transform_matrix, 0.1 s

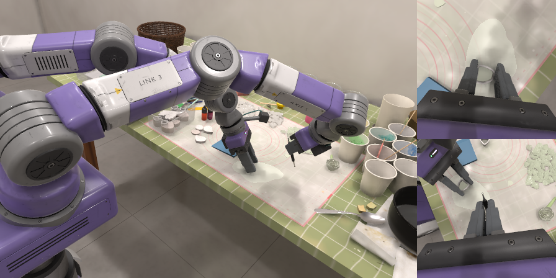R 582 -355 120, 26 55 -80, 95 -28 11, 7. L 555 -253 19, 22 -43 -88, -88 -47 0, 32. Camera -111 -636 629, 63 52 -57, 67 -74 5
right matrix: 0.163 0.953 0.257 0.582 0.789 -0.282 0.546 -0.355 0.593 0.113 -0.797 0.120; gripper: 0.007
left matrix: 0.412 -0.883 0.225 0.555 -0.774 -0.469 -0.425 -0.253 0.481 0.001 -0.877 0.019; gripper: 0.032

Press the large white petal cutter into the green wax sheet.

right matrix: 0.164 0.953 0.255 0.583 0.788 -0.282 0.547 -0.356 0.593 0.112 -0.797 0.120; gripper: 0.000
left matrix: 0.415 -0.883 0.218 0.554 -0.779 -0.469 -0.417 -0.253 0.471 0.003 -0.882 0.011; gripper: 0.022
